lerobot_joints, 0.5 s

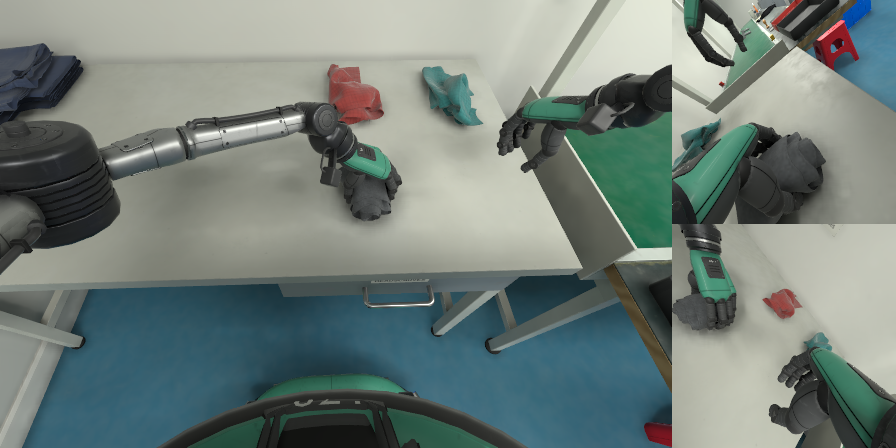R joints 68 83 -72 107 86 -45 -3, 494 -349 917, -1 0 -100, 90 43 -1, 33, tips 15 23 124, 21 70 126, 4 71 125, -13 71 122, -28 73 109. L joints 77 12 -95 65 103 -45 -46, 505 -95 799, 0 0 -100, -5 100 0, 65, tips 15 -9 124, 21 -88 126, 4 -90 125, -12 -91 122, -28 -96 107. Torso joints 267. Base. Head -3 52. Camera 117 -4 1307, 54 -3 -84, -5 -100 1
{"right_j1.pos": 67.6, "right_j2.pos": 83.3, "right_j3.pos": -72.1, "right_j4.pos": 106.6, "right_j5.pos": 86.1, "right_j6.pos": -44.7, "right_j7.pos": -3.1, "right_grip.pos": 34, "right_thumb_x.pos": 15.0, "right_thumb_y.pos": 22.9, "right_thumb_z.pos": 124.5, "right_index_x.pos": 21.0, "right_index_y.pos": 70.4, "right_index_z.pos": 125.5, "right_middle_x.pos": 4.2, "right_middle_y.pos": 70.8, "right_middle_z.pos": 125.3, "right_ring_x.pos": -12.6, "right_ring_y.pos": 70.8, "right_ring_z.pos": 122.0, "right_little_x.pos": -27.9, "right_little_y.pos": 72.9, "right_little_z.pos": 108.9, "left_j1.pos": 76.8, "left_j2.pos": 12.1, "left_j3.pos": -95.0, "left_j4.pos": 65.0, "left_j5.pos": 102.9, "left_j6.pos": -44.9, "left_j7.pos": -45.6, "left_grip.pos": 68, "left_thumb_x.pos": 14.9, "left_thumb_y.pos": -8.9, "left_thumb_z.pos": 124.4, "left_index_x.pos": 21.0, "left_index_y.pos": -88.1, "left_index_z.pos": 125.6, "left_middle_x.pos": 4.1, "left_middle_y.pos": -89.5, "left_middle_z.pos": 125.4, "left_ring_x.pos": -12.3, "left_ring_y.pos": -90.8, "left_ring_z.pos": 121.8, "left_little_x.pos": -27.8, "left_little_y.pos": -95.8, "left_little_z.pos": 106.6, "t1.pos": 266.8, "forward.pos": 0.0, "left.pos": 0.0, "turn_left.pos": 0.0, "pan.pos": -2.9, "tilt.pos": 51.6}

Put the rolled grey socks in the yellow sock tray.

{"right_j1.pos": 67.6, "right_j2.pos": 83.3, "right_j3.pos": -72.1, "right_j4.pos": 106.6, "right_j5.pos": 86.1, "right_j6.pos": -44.7, "right_j7.pos": -3.1, "right_grip.pos": 34, "right_thumb_x.pos": 14.9, "right_thumb_y.pos": 23.1, "right_thumb_z.pos": 124.5, "right_index_x.pos": 20.9, "right_index_y.pos": 71.0, "right_index_z.pos": 125.2, "right_middle_x.pos": 4.1, "right_middle_y.pos": 71.4, "right_middle_z.pos": 125.3, "right_ring_x.pos": -12.6, "right_ring_y.pos": 70.2, "right_ring_z.pos": 122.0, "right_little_x.pos": -27.9, "right_little_y.pos": 73.0, "right_little_z.pos": 108.9, "left_j1.pos": 76.8, "left_j2.pos": 12.1, "left_j3.pos": -94.9, "left_j4.pos": 65.0, "left_j5.pos": 102.9, "left_j6.pos": -44.9, "left_j7.pos": -45.6, "left_grip.pos": 39, "left_thumb_x.pos": 14.9, "left_thumb_y.pos": -22.6, "left_thumb_z.pos": 124.4, "left_index_x.pos": 21.0, "left_index_y.pos": -73.1, "left_index_z.pos": 125.6, "left_middle_x.pos": 4.1, "left_middle_y.pos": -73.6, "left_middle_z.pos": 125.4, "left_ring_x.pos": -12.2, "left_ring_y.pos": -72.1, "left_ring_z.pos": 121.8, "left_little_x.pos": -27.2, "left_little_y.pos": -73.7, "left_little_z.pos": 109.4, "t1.pos": 266.8, "forward.pos": -0.1, "left.pos": 0.2, "turn_left.pos": 0.0, "pan.pos": -3.0, "tilt.pos": 51.6}
